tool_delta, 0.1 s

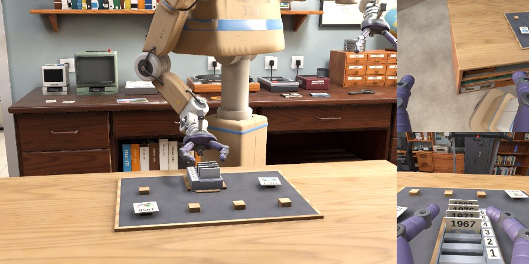R 22 345 1080, 15 12 -98, -99 1 -15, 62, tips 0 -39 146, 0 39 146. L 580 105 1445, -7 68 -73, -100 -10 0, 126, tips 0 75 146, 0 -74 147. Base. Camera 1256, 0 25 97, 100 0 0

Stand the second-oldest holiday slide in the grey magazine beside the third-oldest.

R535489518499489503504t500498500i500502500 L500501500500500500500 B500500500
